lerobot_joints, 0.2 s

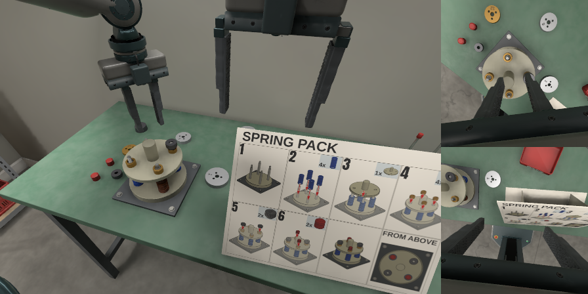R joints 145 9 -110 100 -37 77 -106, 440 43 339, 0 0 -100, 0 -100 0, 128. L joints -29 135 31 114 124 -70 95, 512 334 207, 0 0 -100, 79 -61 0, 45. Torso joints 639. Base. Head 17 41. Camera 135 26 522, 72 22 -66, 29 -96 0
{"right_j1.pos": 144.7, "right_j2.pos": 8.7, "right_j3.pos": -110.3, "right_j4.pos": 99.7, "right_j5.pos": -37.0, "right_j6.pos": 77.4, "right_j7.pos": -105.6, "right_grip.pos": 100, "left_j1.pos": -29.3, "left_j2.pos": 135.5, "left_j3.pos": 31.4, "left_j4.pos": 114.4, "left_j5.pos": 123.7, "left_j6.pos": -69.5, "left_j7.pos": 94.8, "left_grip.pos": 35, "t1.pos": 639.0, "forward.pos": 0.0, "left.pos": 0.0, "turn_left.pos": 0.0, "pan.pos": 17.1, "tilt.pos": 41.3}

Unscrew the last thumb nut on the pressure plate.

{"right_j1.pos": 144.7, "right_j2.pos": 8.8, "right_j3.pos": -110.2, "right_j4.pos": 99.7, "right_j5.pos": -36.9, "right_j6.pos": 77.5, "right_j7.pos": -105.7, "right_grip.pos": 100, "left_j1.pos": -33.4, "left_j2.pos": 138.3, "left_j3.pos": 36.3, "left_j4.pos": 113.5, "left_j5.pos": 123.9, "left_j6.pos": -69.1, "left_j7.pos": 89.5, "left_grip.pos": 35, "t1.pos": 638.2, "forward.pos": -0.1, "left.pos": -0.1, "turn_left.pos": 0.0, "pan.pos": 17.0, "tilt.pos": 41.3}
